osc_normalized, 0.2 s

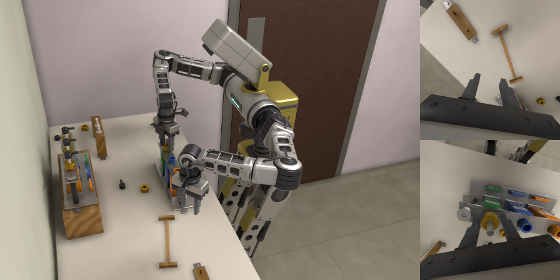R 376 -67 992, 0 0 -100, -43 91 0, 45. L 402 345 1023, 0 0 -100, 66 -75 0, 42. Base. Camera 706 1324 1983, -29 -78 -56, -94 33 3

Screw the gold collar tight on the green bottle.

[0.002, 0.000, 0.002, 0.001, 0.003, 0.569, 0.58, 0.000, 0.000, 0.000, 0.000, 0.000, 0.000, 0.23, 0.000, 0.000, 0.000]
